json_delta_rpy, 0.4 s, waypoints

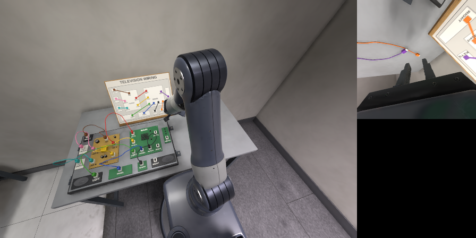R 540 -30 133, 50 -41 -76, 71 69 10, 33. Base. Head -15 51. Camera 14 134 722, 61 -16 -78, -26 -97 0

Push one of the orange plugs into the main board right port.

{"arm": {"position": {"x": 56.4, "y": -73.6, "z": -15.5}, "rotation": {"roll": -10.5, "pitch": -5.5, "yaw": 16.0}}, "head": {"pan": 0.1, "tilt": 0.0}}
